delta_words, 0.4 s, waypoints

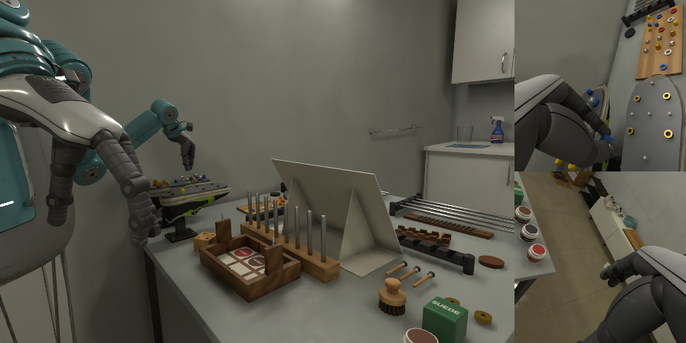R -156 90 265, 0 100 0, 93 0 -38, 96, tips 15 -12 123, 21 106 124, 4 106 125. L -257 165 1047, 0 100 0, -22 0 -97, 1, tips 15 -35 125, 16 -58 126, 7 -44 65. Base. Camera 416, -1 18 98, 100 4 0

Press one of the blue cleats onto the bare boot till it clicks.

R away 1 L right 4 down 13 near 6 cw 6 close 1t501492498i501508498m500500500 B500500500
